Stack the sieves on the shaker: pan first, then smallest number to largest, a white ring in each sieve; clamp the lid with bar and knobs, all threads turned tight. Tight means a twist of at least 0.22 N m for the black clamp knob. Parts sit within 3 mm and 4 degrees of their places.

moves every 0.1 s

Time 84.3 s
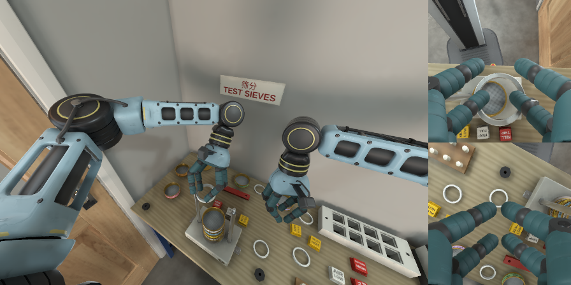C538 R546596296497596472401500511000t518491629i519507628m481507628r481493628e605539264 L494588307468579447413499550027t519522631i519478631m481482631r481518631e437536312

R537544489489520501500r500512495e524524480 L521556492m500463500r500536500
R534546490489520502500t500495502i500507503m500506503r500494503 L507560496r500537500
R534547490489520503500t500495503 L500559498m500462500r500538500
R535548490490520503500 L499552499m500461500r500539500
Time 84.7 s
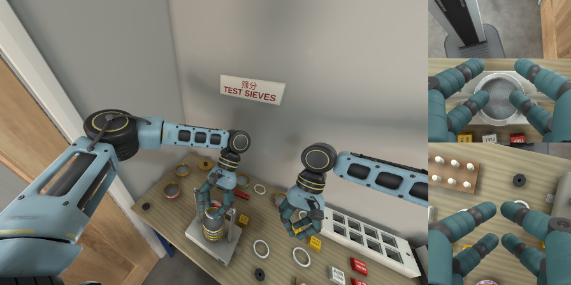C538 R559613292485591461406500535005t518489630i519510630m481510630r481490630e614548256 L498609305468578447414499552027t519522631i519478631m481482630r481518630e444545315

R536548489490520504500i500504502 L499546499e506520502
R537549489491520504500 L499538499m500460500r500540500
R537551489491520505500e510520482 L499531499m500459499r500541499
R533551490492519505500 L499521499
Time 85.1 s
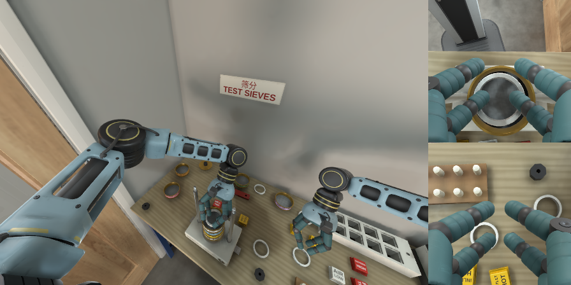C538 R571631289469584456418500557009t518488631i519513631m481512631r481488631e618557248 L498622305468579447414500552027t519522631i519478631m481482630r481518630e446552315

R526550492493517504500 L499511499m500458499r500542499
R517545494495514504500 Lm500457499r500543499
R509538496497510503500
R503527498498507502500 Lm500456498r500544498
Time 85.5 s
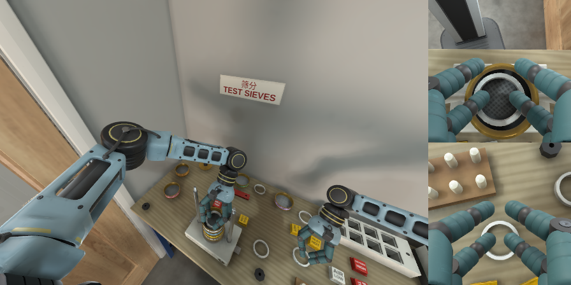C538 R577647287457579456429500570009t518488631i519513631m481512631r481488631e619565246 L498624305468579448414500552027t519522631i519478631m481482630r481518630e446553315

R500514499 Lm500455498r500545498
Lr500546498
Lm500454498
hold
Lr500547498
Lm500453498
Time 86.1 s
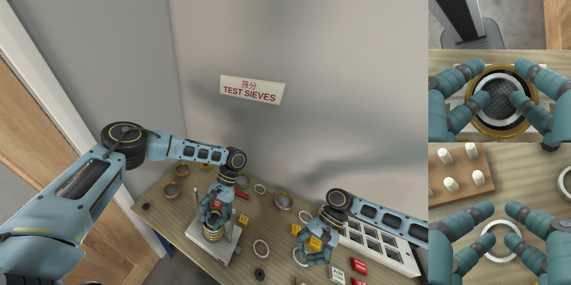C538 R578649287456579457430500572009t518488631i519513631m481512631r481488631e619566247 L498624305468579448414500552027t519522631i519478631m481482630r481518630e446553315

hold
R497499500 L497500499
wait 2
L498500500
hold
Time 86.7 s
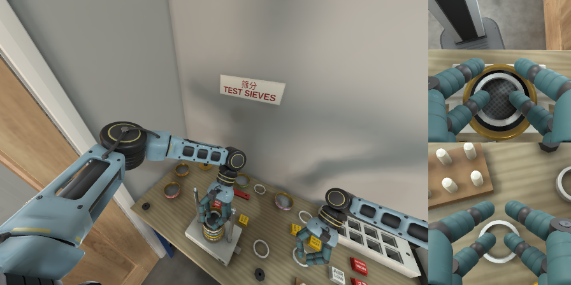C538 R577649287456579457430500572009t518488631i519513631m481512631r481488631e618566247 L497624305468579448414500552027t519522631i519478631m481482630r481518630e446553315

hold
L499501500
L499502500
L499504500
L499505500
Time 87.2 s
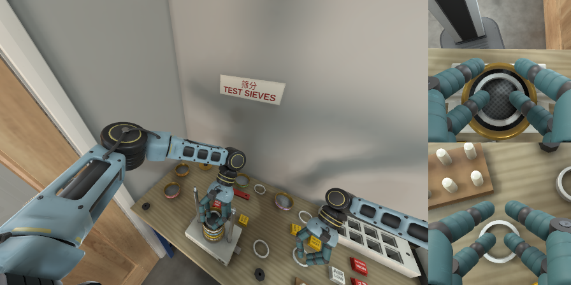C538 R577649287456579457430500572009t518488631i519513631m481512631r481488631e618566247 L497625306468579447414500552027t519522631i519478631m481482630r481518630e446554315

L499506500
L499506499
hold
hold
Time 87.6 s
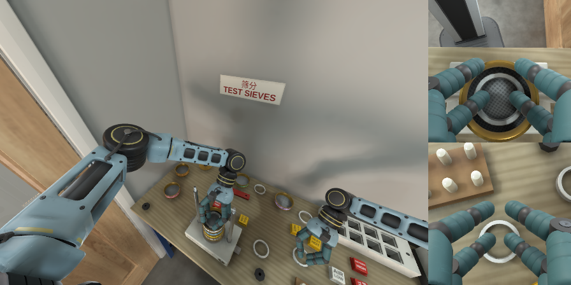C538 R577649287456579457430500572009t518488631i519513631m481512631r481488631e618566247 L497627306468579448414500552027t519522631i519478631m481482630r481518630e446555316

Lt500495500i500506500m500480504r500520504
Lm500497503r500503503
Lt500495500i500506500m500501501r500498501
Lt500499500i500502500r500499500
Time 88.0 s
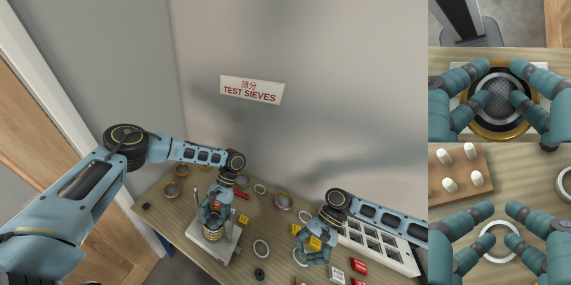C538 R577649287456579457430500572009t518488631i519513631m481512631r481488631e618567247 L497627306468579448414500552017t519516631i519484631m481483631r481517631e446555316

Lt500495499i500507498m500506498r500493498
Lt500492497i500512495m500512495r500488495
L499498499t500489495i500517493m500517493r500484493
L499488499t500501501i500498501m500498501r500502501
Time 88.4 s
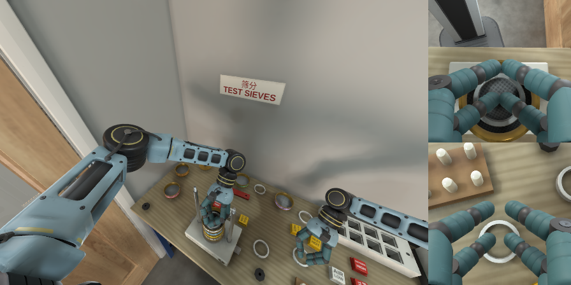C538 R577649287456579457430500572009t518488631i519513631m481512631r481488631e618566247 L497627306468579448414500552000t519508628i519495627m481494627r481506627e446555315

L499475499
L499462499
L499453499i500495502e494476498
L499445500t500501500e495472497
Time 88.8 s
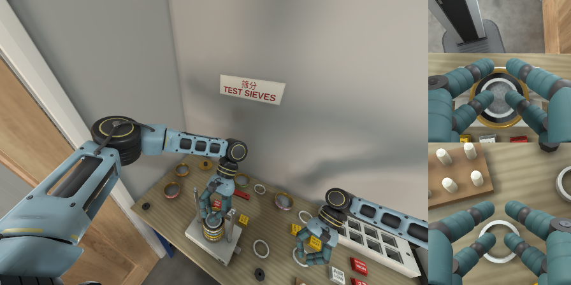C538 R577649287456579457430500572009t518488631i519513631m481512631r481488631e618566247 L498613306468579448414500551011t519514631i519487631m481486631r481514631e444549315

L499440500e496471496
L499441499
L499446499
L498455499
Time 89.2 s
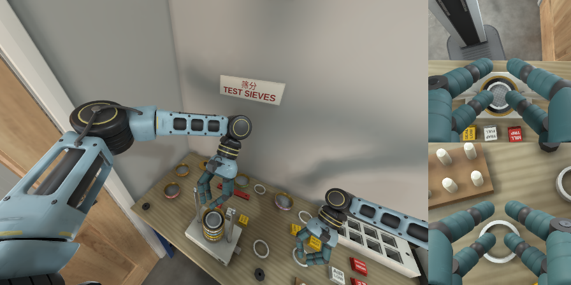C538 R577649287456579457430500572009t518488631i519513631m481512631r481488631e618567247 L498593306468579448414500552012t519514631i519486631m481486631r481514631e442540314

L498465499
L499478499
hold
L499497499
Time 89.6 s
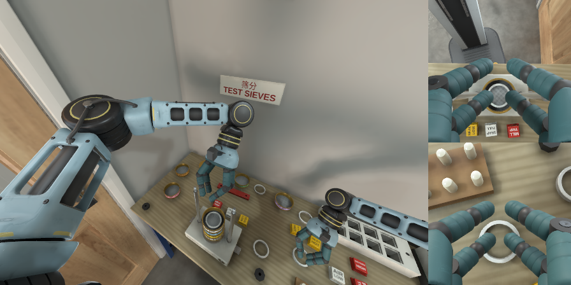C538 R577649287456579457430500572009t518488631i519513631m481512631r481488631e618567247 L498586306468579448414500552012t519514631i519486631m481486631r481514631e441537313

hold
hold
L490496507501497499500t500512500i500488500m500488500r500513500e491495498
L480492517503494498500t500524500i500476500m500476500r500524500
L469492528505490497500t500534500i500466500m500466500r500534500
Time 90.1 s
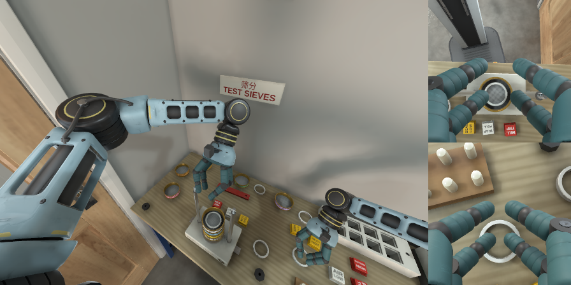C538 R577649287456579457430500572009t518488631i519513631m481512631r481488631e618567247 L495585309471580448413500549031t519525631i519477632m481477631r481523631e438536312

L461495534507487497500t500527500i500472500m500472500r500528500
L456500539509485497500i500482499
L454504541510484497500e460502490
L455511541511483497500e463504489
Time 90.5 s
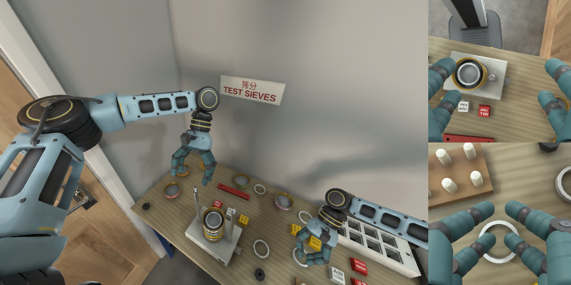C538 R577649287456579457430500572009t518488631i519513631m481512631r481488631e619567247 L481584322483586451405500532084t519551631i519450631m481450631r481550631e424536310

L457518540512482497500e466507489
L460527537512482498500i500499500m500499500e470511490
L463534533513481499500e472513490
L468541529513481500500e476514491
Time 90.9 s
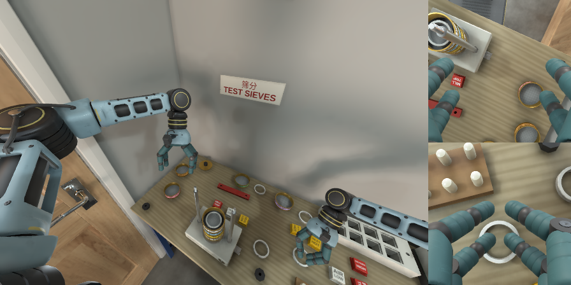C538 R577649287456579457430500572009t518488631i519513631m481512631r481488631e619567247 L467593336496592461401500510086t519551631i519449631m481449631r481551631e412539306

L471545525513481500500e478515491
L474548522513482501500
L476551521512482501500
L477552521513482502500
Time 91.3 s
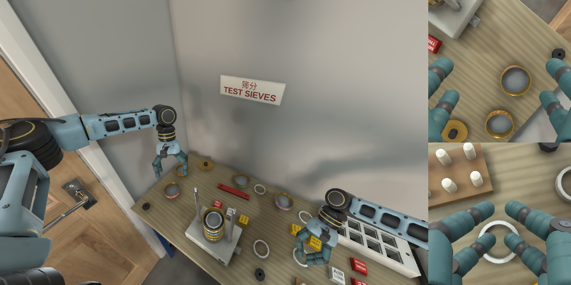C538 R577649287456579457430500572009t518488631i519513631m481512631r481488631e619567247 L457610345503597475401500487087t519551631i519449631m481449631r481551631e405545302

L477553521512481503500
L477553521512482503500e496514499
L478553520511483503500
L482551516510485503500
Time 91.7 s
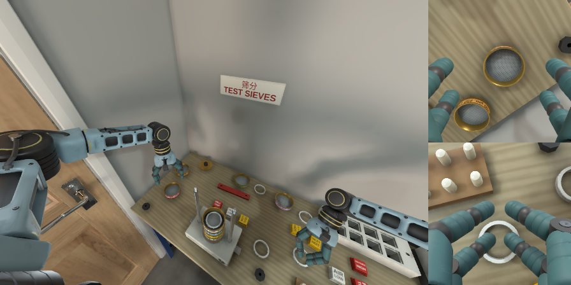C538 R577649287456579457430500572009t518488631i519513631m481512631r481488631e619567247 L449629354504599489406499465087t519551631i519449631m481449631r481551631e403551302

L488547511509487503500
L493540506507490503500
L497532502506493503500
L500520500504496502500
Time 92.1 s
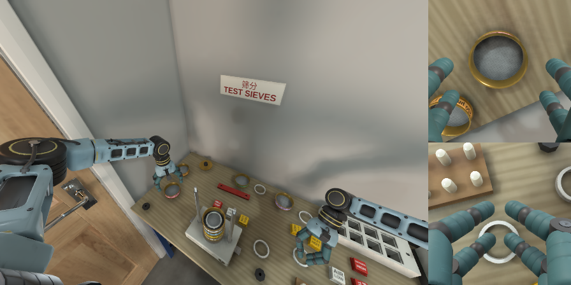C538 R577649287456579457430500572009t518488631i519513631m481512631r481488631e619567247 L446644357501600497412499453087t519551631i519449631m481449631r481551631e404556303

hold
hold
hold
hold
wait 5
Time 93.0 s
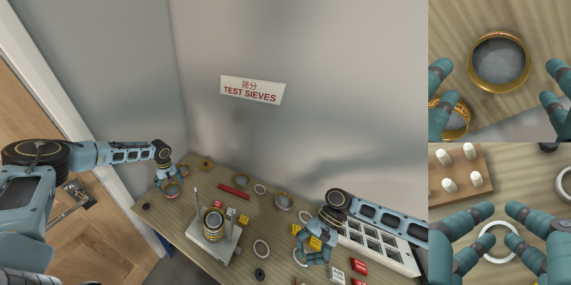C538 R577649287456579457430500572009t518488631i519513631m481512631r481488631e619567247 L446647357500600499413500451087t519551631i519449631m481449631r481551631e404557303

L501509499
L501518499
L501523499e510507506
L500522499501500500500
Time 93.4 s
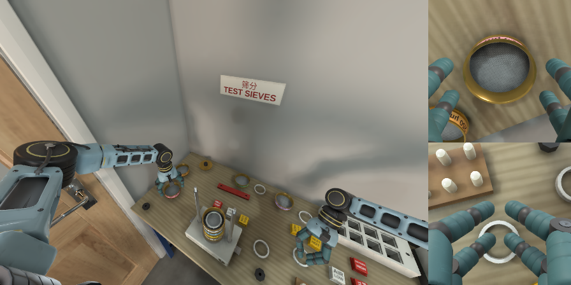C538 R577649287456579457430500572009t518488631i519513631m481512631r481488631e619567247 L446653357500600499413499451087t519551631i519449631m481449631r481551631e406559304

L500518499
L500514498
L500508499
hold
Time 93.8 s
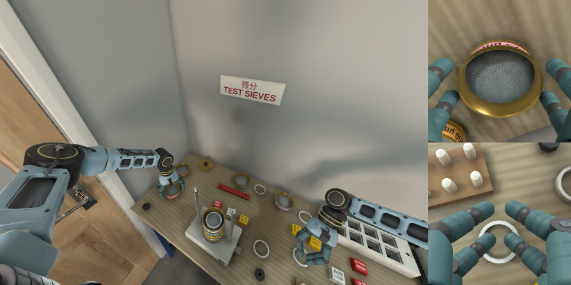C538 R577649287456579457430500572009t518488631i519513631m481512631r481488631e619567247 L446658357500600500413500451087t519551631i519449631m481449631r481551631e408561305

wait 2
Lt500495500i500506500m500505500r500494500
Lt500499500i500502500m500502500r500498500
Lt500495501i500508501m500508501r500492501
Lt500496500i500505500m500505500r500495500
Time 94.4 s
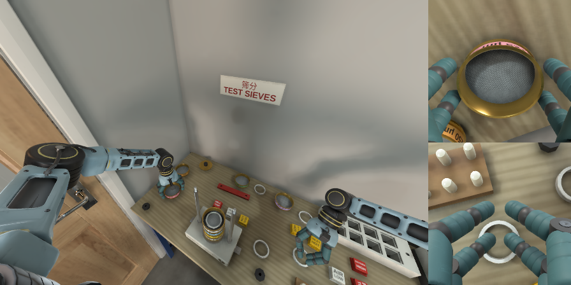C538 R577649287456579457430500572009t518488631i519513631m481512631r481488631e619567247 L446658357500600500413500451081t519549632i519452631m481452631r481548631e408561305

hold
Li500503499m500503499r500497499
Lt500497500i500499500m500504500r500501500
Lt500496500i500499500r500501500
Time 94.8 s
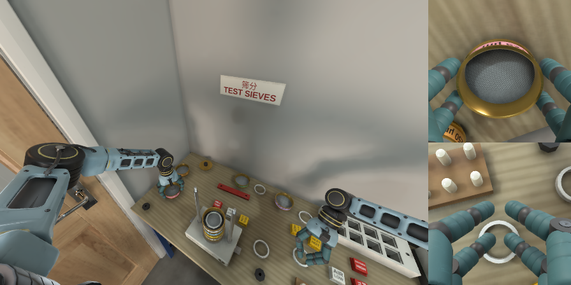C538 R577649287456579457430500572009t518488631i519513631m481512631r481488631e619567247 L446658357500600500413500451073t519545631i519456631m481456631r481545631e408561305

Lt500499500i500503500r500497500
Lt500495500i500511500m500509500r500489500
Lt500491499i500518499m500516499r500482499
Lt500489499i500518499m500519498r500481499
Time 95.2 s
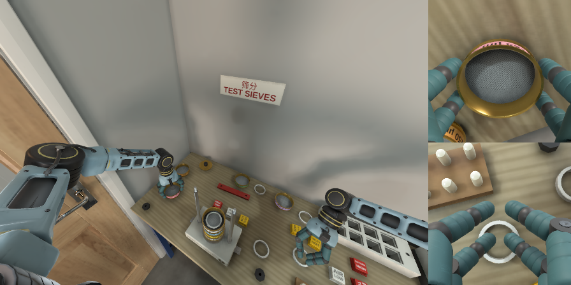C538 R577649287456579457430500572009t518488631i519513631m481512631r481488631e619567247 L446658357500600500413500451069t519543631i519458631m481458631r481543631e408561305

L500497499
L500486499
L500472498
L501457497
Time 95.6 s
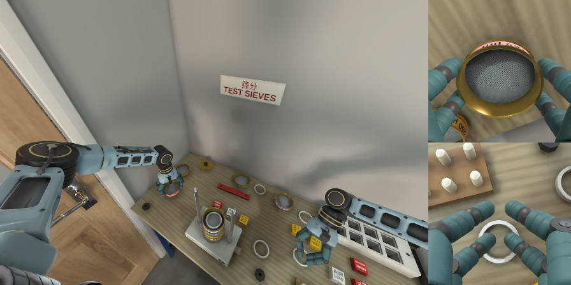C538 R577649287456579457430500572009t518488631i519513631m481512631r481488631e619567247 L446652357500600500413500451068t519542631i519458631m481458631r481543631e406559304

L503448495
L508443492500501500500e490476492
L513441487
L519441482499501500500
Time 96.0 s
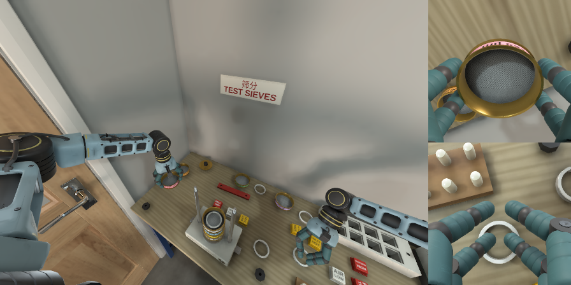C538 R577649287456579457430501572009t518488631i519513631m481512631r481488631e619566247 L449631354500600501412500452068t519542631i519458631m481458631r481543631e402551301

L522443479499502500500
L524444477
L524445476499502500500
L525445476e504480499
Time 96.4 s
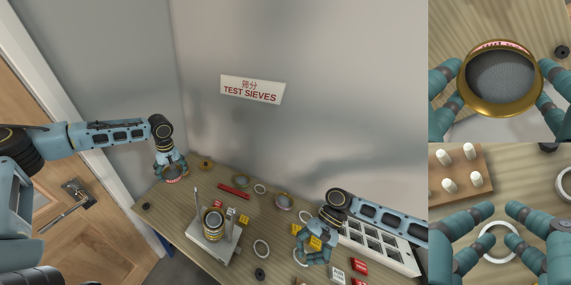C538 R577649287456579457430500572009t518488631i519513631m481512631r481488631e619566247 L458612346500600501411500454068t519542631i519458631m481458631r481543631e399545298

L525445476499502500500
L527447474
L530450472499502500500
L534456468
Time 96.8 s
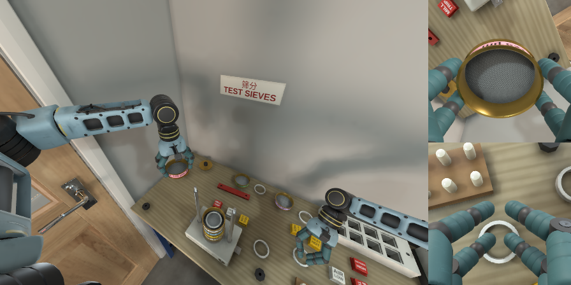C538 R577649287456579457430500572009t518488631i519513631m481512631r481488631e619567247 L468593338500600500410500456068t519542631i519458631m481458631r481543631e401538298

L538462464500502500500e519478506
L542472460e523478508
L544480458499502500500e527479509
L546488456e531482511
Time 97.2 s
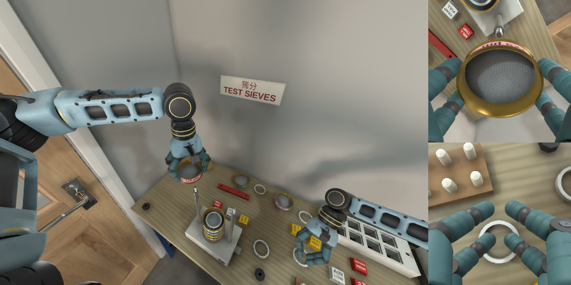C538 R577649287456579457430500572009t518488631i519513631m481512631r481488631e619567247 L482584324499600501409500458068t519542631i519458631m481458631r481543631e408531300

L546497456e534485512
L543511459499501499500e535491513
L537526464e533497513
L526542474e526506513
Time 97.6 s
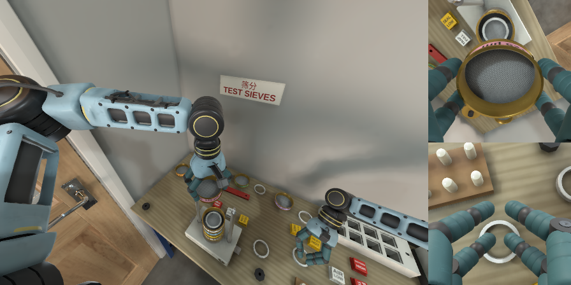C538 R577649287456579457430500572009t518488631i519513631m481512631r481488631e618567247 L497589311499600500409499458068t519542631i519458631m481458631r481543631e420526304

L514552485
L504555493
L500552497
L499545498
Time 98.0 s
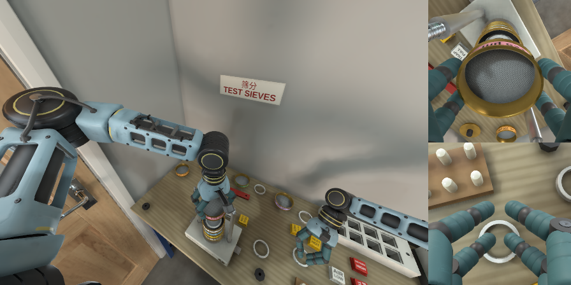C538 R577649287456579457430500572009t518488631i519513631m481512631r481488631e618567247 L499608308499600500409499459068t519542631i519458631m481458631r481543631e425532309

L499539499e508514507
L500532499
L499525499
L499515498
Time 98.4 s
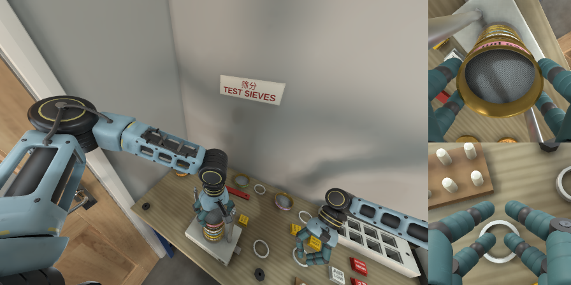C538 R577649287456579457430500572009t518488631i519513631m481512631r481488631e618567247 L499619308500600499409499459068t519542631i519458631m481458631r481543631e428537311

hold
hold
L499499499
hold
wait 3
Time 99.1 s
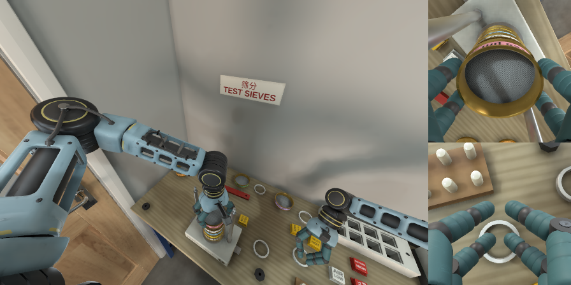C538 R577649287456579457430500572009t518488631i519513631m481512631r481488631e618567247 L499620308500600500409500459068t519542631i519458631m481458631r481543631e428537311

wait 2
R500508499 L498505500
R500515499 L498510500
R500519499 L498511500
R500518500 L499509500
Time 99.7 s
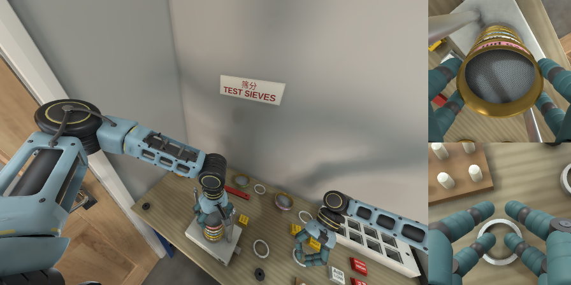C538 R578653287456579457430500572009t518488631i519513631m481512631r481488631e617569248 L499623309500600499409500459068t519542631i519458631m481458631r481543631e428539312

R499515499
R499512499
hold
L499500499
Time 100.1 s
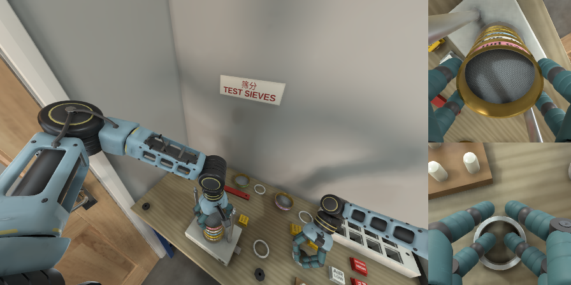C538 R577658287456579457430500572009t518488631i519513631m481512631r481488631e616571250 L499624309500600500409500459068t519542631i519458631m481458631r481543631e429539312

hold
hold
Rt500491500i500509500m500511500r500490500 Lt500495500i500509500m500509500r500491500
Rm500513500 Lt499500500i500500501m500500501r500500501
Rm500513500 Lt500502500i500498500m500498500r500502500
